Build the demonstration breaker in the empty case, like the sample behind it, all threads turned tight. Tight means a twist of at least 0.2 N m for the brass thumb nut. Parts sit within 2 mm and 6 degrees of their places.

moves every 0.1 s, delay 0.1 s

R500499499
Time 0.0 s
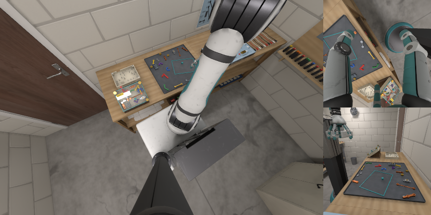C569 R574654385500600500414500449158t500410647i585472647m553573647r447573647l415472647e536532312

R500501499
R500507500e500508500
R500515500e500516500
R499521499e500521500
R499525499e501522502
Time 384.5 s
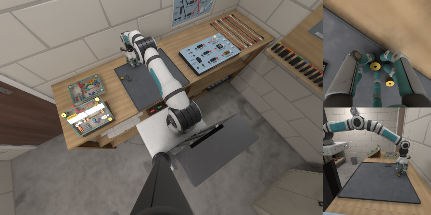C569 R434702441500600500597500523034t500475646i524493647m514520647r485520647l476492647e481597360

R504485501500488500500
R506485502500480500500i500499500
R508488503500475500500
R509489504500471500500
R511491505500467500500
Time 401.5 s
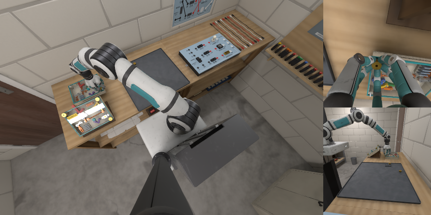C569 R375693366500600500410500544019t500482647i516495647m509514646r490515647l482495647e453578323

R503498499500552500500i485507491m493487491l518503490
R503498499499553500500
R503498498499553500500r508482490l519503490
R503498498500553500500
R502498498500553500500
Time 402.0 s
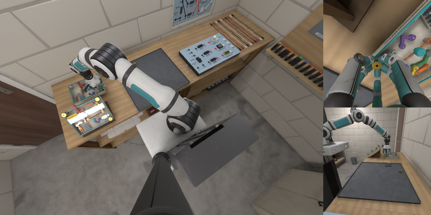C569 R375693366500600500488500599019t500482647i517495647m510514646r490515647l483495647e453578323

R502498498500552500500
R502498498500552500500
R502498498500553501500
R502498498500553501500t500510495i484507491m491486491r507481489l517503490
R502498498500553500500
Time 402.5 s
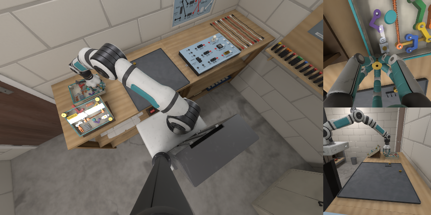C569 R375693366500600501577500564019t500482647i517495647m510514646r490515647l483495647e453578323

R502498498500552500500
R501498498500552500500
R501498498500549501500t500508496i488506493m493490494r506487492l513502493
R501498498500530501500t500503499i496502498m498497498r502495498l505501498
R501498498500505500500t500499500i501500500m500501500r500501500l499500500
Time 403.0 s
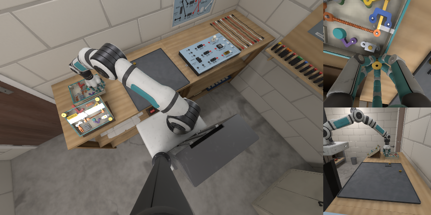C569 R375693366500600501597500477019t500481647i517494647m510514646r490514647l483495647e453578323

R501498498500478500500m500501500
R501499499500457500500m500501500r499500500
R501499499500449500500t500500499i500499499r499501499l499500499
R501499500500447500500t500497500i501498499m502501499r498503500l497499500
R501499500500447500500t500494500i505497499m505503499r495506500l494498500
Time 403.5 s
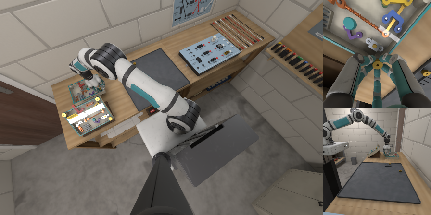C569 R375693366500600501593500535023t500480647i520494648m510518647r490516647l482495646e453578324

R501499499500448500500t500496500i505497499m506503499r496505500
R501499499500448500500i504498499r497503500
R501498500500448500500i501500500m501501500
R501499500500448500500
R501499500500447500500i499501500
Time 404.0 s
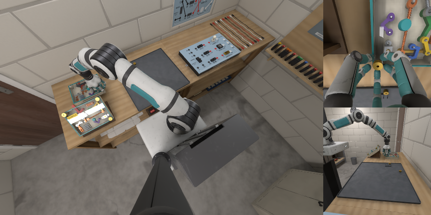C569 R374693366500600500521500598034t500475647i525492647m516520646r485521647l476493647e453579324

R501499500500447500500
R502498500500448500500
R502499499500448500500
R501499499500448500500
R501499500500448500500
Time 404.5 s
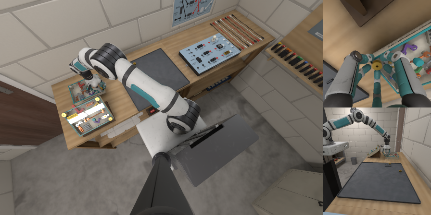C569 R375693366500600500430500571034t500475647i524492647m515520646r485521647l476493647e453579324

R501498500500447500500
R502498500500447500500
R502499499500448500500
R501499499501448500500
R501499499501448500500
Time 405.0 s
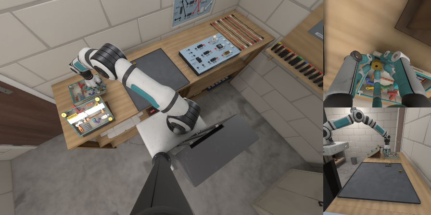C569 R375693366500600500402500480034t500475647i524492647m515520646r485521647l476493647e453579324

R501498500500448500500
R502498500500447500500
R502499500500447500500
R501499499500448500500
R501499500500448500500t500501500i499500500r501498499l502500500
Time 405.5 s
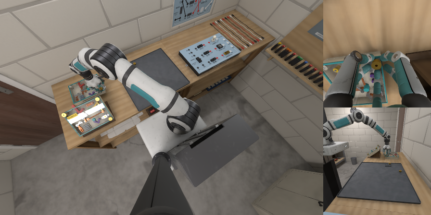C569 R375693366500600500464500407034t500475647i524492647m515520646r485521647l476493647e453579324

R501498500500448500500t500505500i496501500m497497500r503495499l505501500
R502498500500448500500i495501500
R502499499500463500500t500505500i495502500m497497500r503496500l505502500
R502499499500485500500t500506500i495502500m497496500r503496500l506502500
Rt500501499i495502499
